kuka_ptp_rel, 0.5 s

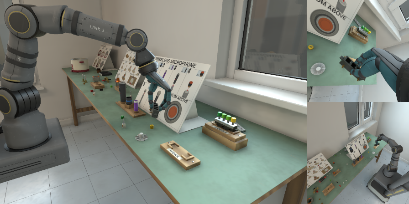R joints 51 16 22 92 -13 51 4, 447 -257 153, -25 5 -97, 82 -51 -24, 14, tips 12 25 105, 17 51 106, 4 52 106. Torso joints 434. Base. Camera 129 -768 379, 49 81 -33, 86 -52 -1

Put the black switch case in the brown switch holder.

PTP_REL {A1 1.46, A2 22.09, A3 2.13, A4 -20.92, A5 -0.75, A6 3.64, A7 -26.11}
GRIP(0.0)
